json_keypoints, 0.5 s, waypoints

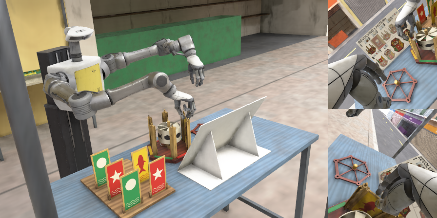R 790 -111 174, 5 5 -100, 75 66 7, 7, tips 16 38 134, 26 61 135, 7 60 135, -11 44 64. L 725 179 252, 0 0 -100, -82 57 0, 40, tips 14 -23 134, 26 -78 135, 7 -79 135, -11 -43 71. Base. Camera 1340 -1319 728, -45 82 -36, 89 46 -7
{"right": {"points": [784.6, -117.0, 294.1, 780.3, -119.5, 173.4, 800.2, -101.9, 175.3], "thumb": [16.5, 37.9, 134.0], "index": [25.9, 61.3, 135.2], "middle": [6.8, 60.2, 135.4], "ring": [-11.2, 44.2, 63.8]}, "left": {"points": [725.2, 179.0, 371.6, 700.7, 195.7, 251.5, 749.7, 161.8, 251.6], "thumb": [14.0, -23.0, 134.4], "index": [26.0, -78.5, 135.4], "middle": [7.1, -79.1, 135.4], "ring": [-10.6, -43.3, 71.1]}, "base": [0.0, 0.0, 0.000]}

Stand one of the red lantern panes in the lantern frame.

{"right": {"points": [794.7, -199.7, 337.4, 779.8, -206.9, 216.3, 821.2, -185.7, 218.8], "thumb": [14.9, 29.2, 134.1], "index": [25.9, 71.0, 135.2], "middle": [6.9, 72.0, 135.4], "ring": [-11.2, 43.6, 70.8]}, "left": {"points": [724.8, 179.3, 371.7, 700.3, 196.2, 251.7, 749.5, 162.2, 251.8], "thumb": [14.2, -22.3, 134.3], "ring": [-10.8, -43.1, 71.4]}, "base": [-0.7, 0.1, 0.000]}
